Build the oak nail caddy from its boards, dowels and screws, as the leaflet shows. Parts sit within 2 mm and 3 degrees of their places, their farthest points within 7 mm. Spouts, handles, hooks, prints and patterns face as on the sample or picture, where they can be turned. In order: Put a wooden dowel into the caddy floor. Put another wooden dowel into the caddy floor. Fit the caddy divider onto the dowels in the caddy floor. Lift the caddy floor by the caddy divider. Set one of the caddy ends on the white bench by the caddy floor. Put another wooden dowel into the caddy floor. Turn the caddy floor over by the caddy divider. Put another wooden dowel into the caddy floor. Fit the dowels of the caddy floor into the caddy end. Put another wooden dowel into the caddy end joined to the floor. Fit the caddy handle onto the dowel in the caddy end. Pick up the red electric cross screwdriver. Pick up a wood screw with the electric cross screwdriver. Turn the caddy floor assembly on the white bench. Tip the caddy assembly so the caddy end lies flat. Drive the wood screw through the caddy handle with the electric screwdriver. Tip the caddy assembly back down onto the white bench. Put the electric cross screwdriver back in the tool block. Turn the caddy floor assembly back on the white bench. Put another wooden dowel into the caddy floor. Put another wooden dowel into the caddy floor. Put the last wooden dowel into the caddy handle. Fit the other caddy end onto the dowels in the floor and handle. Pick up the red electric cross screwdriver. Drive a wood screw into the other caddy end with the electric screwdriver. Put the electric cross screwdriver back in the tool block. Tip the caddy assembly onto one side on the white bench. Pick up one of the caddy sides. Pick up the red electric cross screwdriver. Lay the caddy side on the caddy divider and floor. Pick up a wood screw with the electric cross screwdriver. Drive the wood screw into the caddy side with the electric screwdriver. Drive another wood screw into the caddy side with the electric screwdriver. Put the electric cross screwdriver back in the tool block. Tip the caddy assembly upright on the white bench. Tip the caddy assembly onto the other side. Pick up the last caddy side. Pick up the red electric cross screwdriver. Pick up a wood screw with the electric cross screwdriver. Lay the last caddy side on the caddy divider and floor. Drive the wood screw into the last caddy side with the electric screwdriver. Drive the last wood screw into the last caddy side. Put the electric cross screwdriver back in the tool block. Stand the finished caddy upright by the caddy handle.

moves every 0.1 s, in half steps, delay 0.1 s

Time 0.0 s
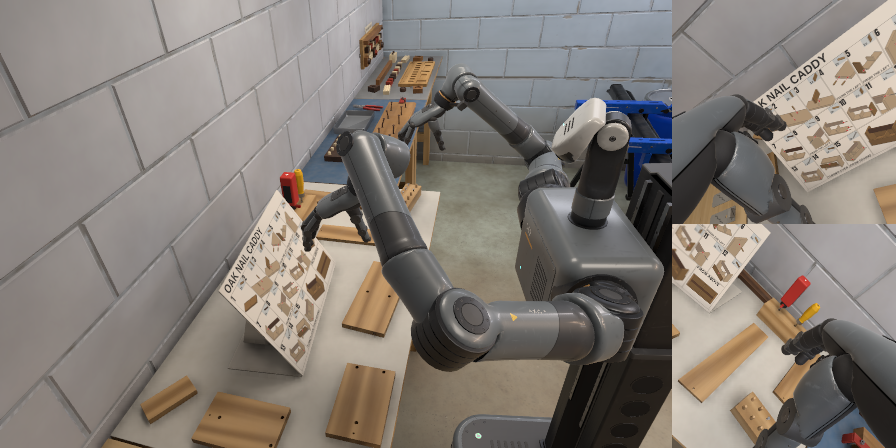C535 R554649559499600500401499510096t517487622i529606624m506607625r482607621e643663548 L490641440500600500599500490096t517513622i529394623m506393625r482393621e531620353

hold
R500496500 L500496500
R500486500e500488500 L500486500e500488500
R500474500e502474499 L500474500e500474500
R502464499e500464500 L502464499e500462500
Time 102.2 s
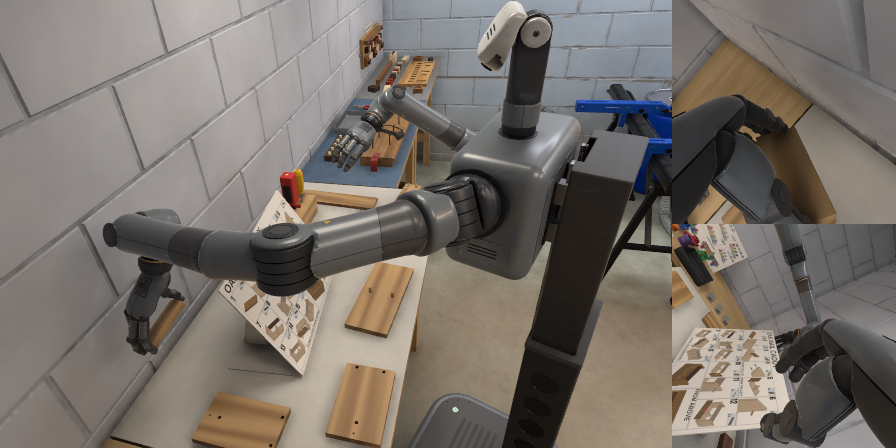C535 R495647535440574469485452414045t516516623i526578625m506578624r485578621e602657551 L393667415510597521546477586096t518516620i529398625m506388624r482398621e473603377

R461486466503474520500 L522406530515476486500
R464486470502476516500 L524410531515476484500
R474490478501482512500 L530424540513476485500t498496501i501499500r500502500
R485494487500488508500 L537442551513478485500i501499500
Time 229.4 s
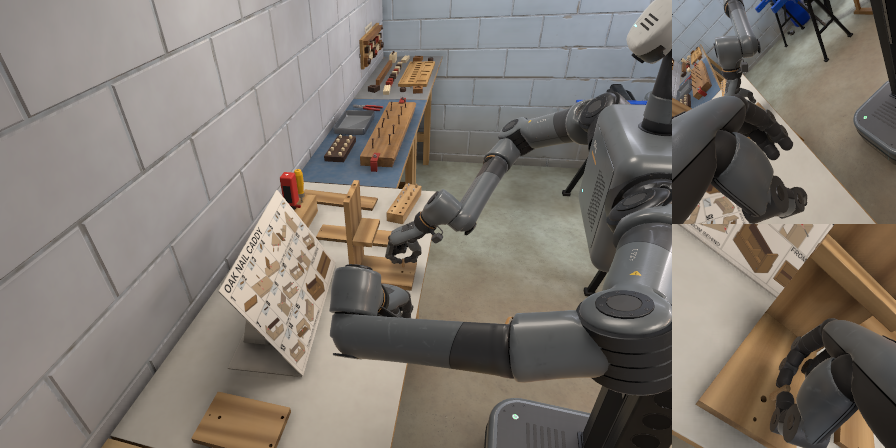C535 R531712500499600500404499527000t517534607i524553609m506545563r487542556e623645552 L514666394499600500452500412042t517482623i526424624m506424624r485424621e572603330

R500512500
R500504500
hold
hold
R500500500501500502500
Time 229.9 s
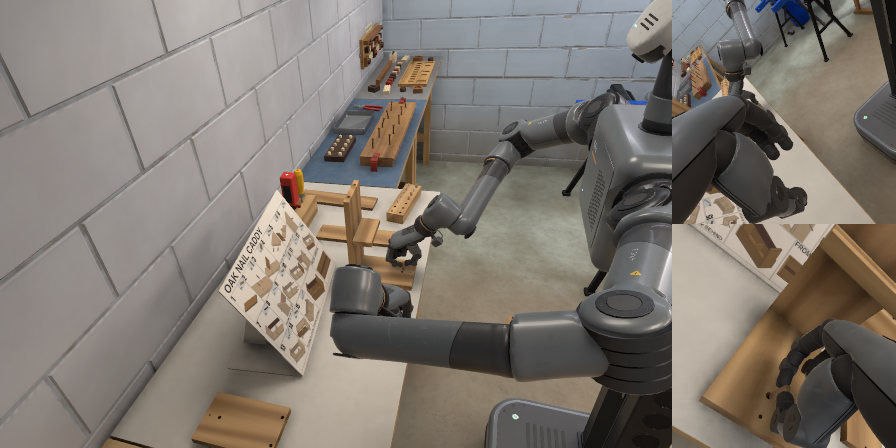C535 R531714500499600500404499528000t517534607i524553609m506545563r487542556e623646551 L514666394499600500452500412042t517482623i526424624m506424624r485424621e572603330

R498500501503500503500
R498502501504498505500
R498504499504498507500
R498506501504500505500
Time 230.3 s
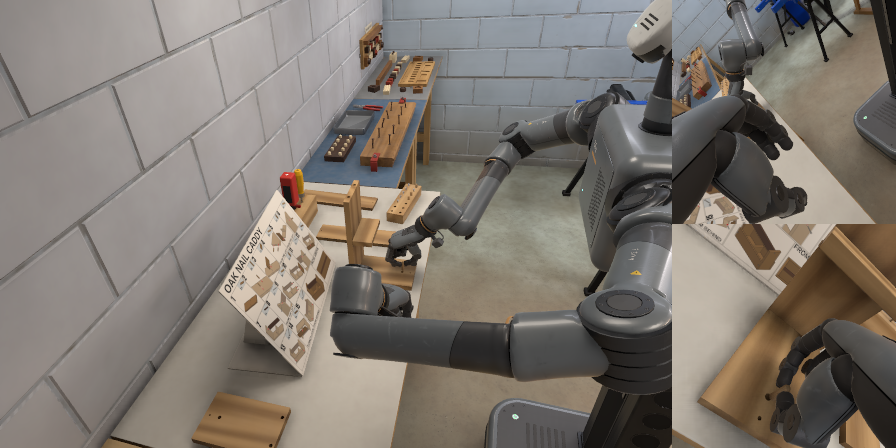C535 R530714500496600502404495527000t517534607i524553609m506545563r487542556e624647551 L514666394499600500452500412042t517482623i526424624m506424624r485424621e572603330

R500508500503500503500
R500508500
R500508500
R501508502
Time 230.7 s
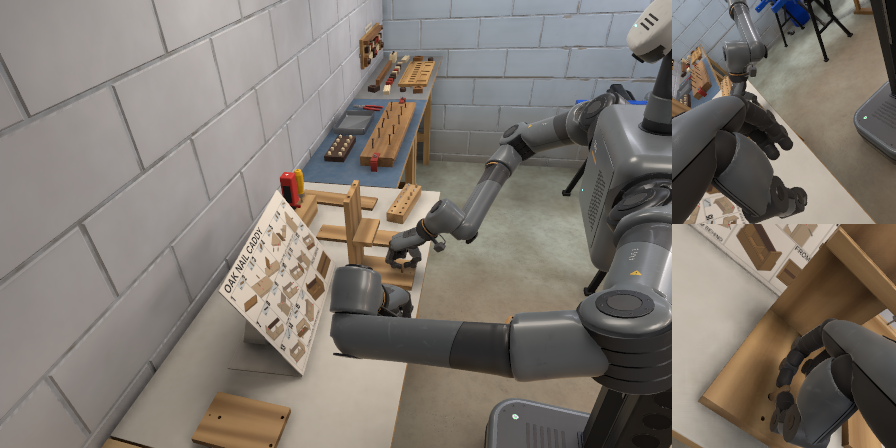C535 R530716500494600504404493526000t517534607i524553609m506545563r487542556e624648550 L514666394499600500452500412042t517482623i526424624m506424624r485424621e572603330

R501506502
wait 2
Rt500502499i500498499
Rt500499500i500499500
Ri500501500
Rt500498500i500502500
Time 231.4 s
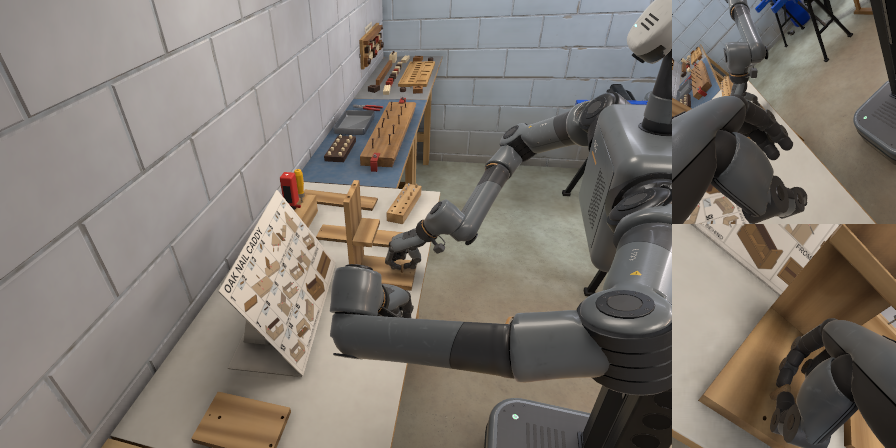C535 R530717500494600504404493526000t517533607i524553609m506545563r487542556e624649550 L514666394499600500452500412042t517482623i526424624m506424624r485424621e572603330

Rt500498500i500503500
Rt500497500i500503500
Rt501496500i501508500m500499504r500499504
Rt501498500m500500506r500498506
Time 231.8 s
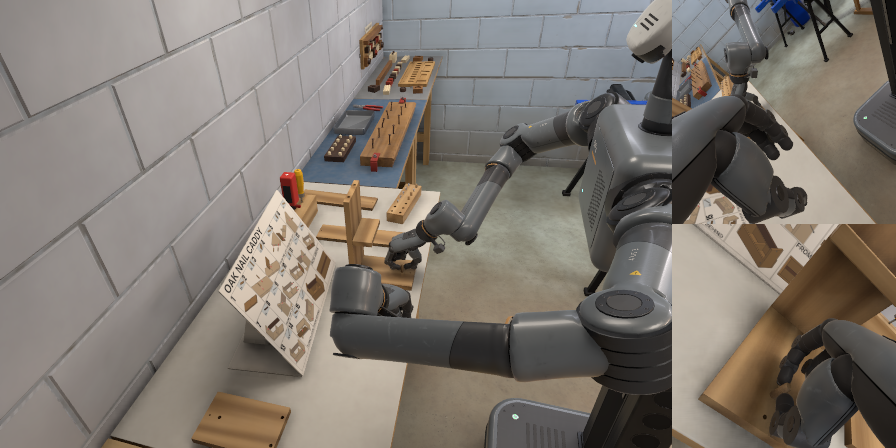C535 R530717501494600504404493527002t517531607i525556609m506545563r487542556e624649550 L514666394499600500452500412042t517482623i526424624m506424624r485424621e572603330

R499500498m500501507r500498506
Rt500501500m500500506r500499506
Rm500499505
Rm500499504r500501503
